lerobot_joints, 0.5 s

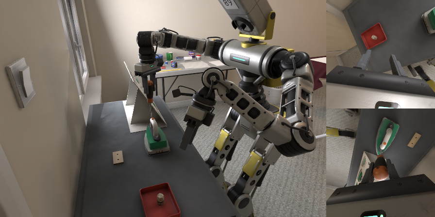R joints 104 26 -91 81 -78 97 -60, 493 -106 251, 0 0 -100, 89 45 0, 33. L joints 51 38 -31 109 47 -110 169, 508 240 193, 41 2 -91, -69 -65 -32, 54. Torso joints 400. Base. Camera 783 717 574, -35 -83 -43, -91 41 -4
{"right_j1.pos": 104.3, "right_j2.pos": 25.5, "right_j3.pos": -91.3, "right_j4.pos": 81.3, "right_j5.pos": -77.9, "right_j6.pos": 96.9, "right_j7.pos": -60.2, "right_grip.pos": 30, "left_j1.pos": 51.3, "left_j2.pos": 37.7, "left_j3.pos": -31.1, "left_j4.pos": 108.7, "left_j5.pos": 47.2, "left_j6.pos": -109.7, "left_j7.pos": 168.5, "left_grip.pos": 49, "t1.pos": 400.0, "forward.pos": 0.0, "left.pos": 0.0, "turn_left.pos": 0.0}

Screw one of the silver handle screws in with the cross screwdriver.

{"right_j1.pos": 101.7, "right_j2.pos": 26.1, "right_j3.pos": -87.9, "right_j4.pos": 82.2, "right_j5.pos": -80.6, "right_j6.pos": 98.7, "right_j7.pos": -109.9, "right_grip.pos": 0, "left_j1.pos": 51.3, "left_j2.pos": 37.7, "left_j3.pos": -31.1, "left_j4.pos": 108.7, "left_j5.pos": 47.2, "left_j6.pos": -109.7, "left_j7.pos": 168.5, "left_grip.pos": 49, "t1.pos": 400.0, "forward.pos": 0.0, "left.pos": 0.0, "turn_left.pos": 0.0}
